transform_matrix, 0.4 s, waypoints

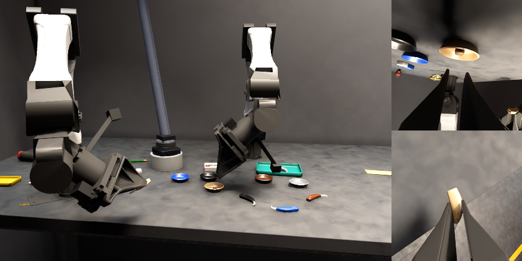R 306 -217 87, 9 74 -66, 79 35 50, 13. L 253 25 46, -41 -63 -66, 84 -54 -1, 19. Camera 907 -462 321, -83 52 -20, 53 85 0
right matrix: -0.604 0.792 0.087 0.306 0.570 0.353 0.742 -0.217 0.557 0.497 -0.665 0.087; gripper: 0.013
left matrix: 0.349 0.841 -0.413 0.253 0.554 -0.541 -0.632 0.025 -0.756 -0.009 -0.655 0.046; gripper: 0.019

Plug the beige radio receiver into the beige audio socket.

right matrix: -0.598 0.796 0.096 0.307 0.574 0.342 0.744 -0.219 0.559 0.500 -0.661 0.088; gripper: 0.010
left matrix: 0.356 0.837 -0.415 0.247 0.548 -0.547 -0.633 0.019 -0.757 -0.002 -0.653 0.017
